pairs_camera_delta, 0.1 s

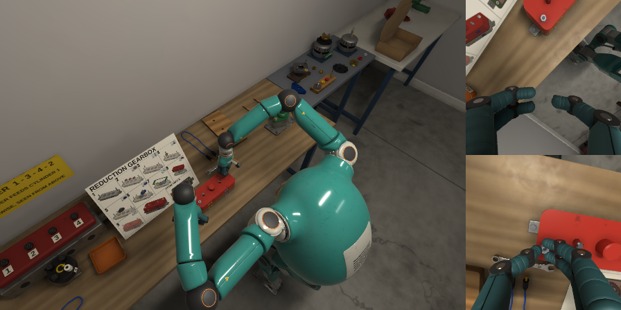R -35 79 1312, -3 60 80, -55 66 -51, 0, tips 0 -11 146, 12 6 147, -12 8 147. L -158 260 1039, -2 58 81, 99 10 -5, 22, tips 0 20 130, 12 -19 131, -12 -19 131. Base. Camera 1195, 2 -59 -81

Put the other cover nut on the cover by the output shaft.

R: position x=+0 y=+1 z=+0 grip=-1 thumb thumb_x=+0 thumb_y=+10 thumb_z=-4 index index_x=+0 index_y=-6 index_z=-2 middle middle_x=+0 middle_y=-6 middle_z=-2 | L: position x=+0 y=+0 z=+0 grip=+1 thumb thumb_x=+0 thumb_y=+0 thumb_z=+0 index index_x=+0 index_y=+0 index_z=+0 middle middle_x=+0 middle_y=+0 middle_z=+0 | base forward=+0 left=+0 turn_left=+0.0
